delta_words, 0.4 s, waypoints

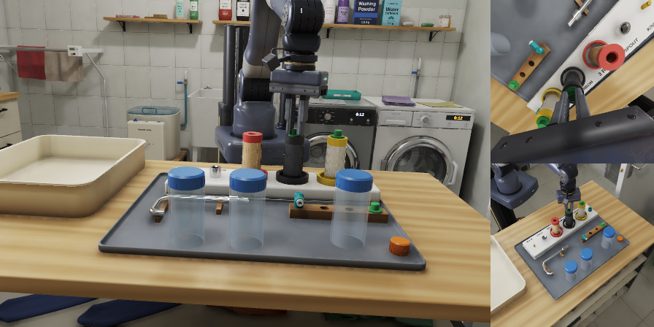R 112 163 841, 0 100 0, -85 0 53, 14. Camera 318, 1 28 96, 100 -3 0

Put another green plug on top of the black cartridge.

R right 0 tipaway 0 open 16
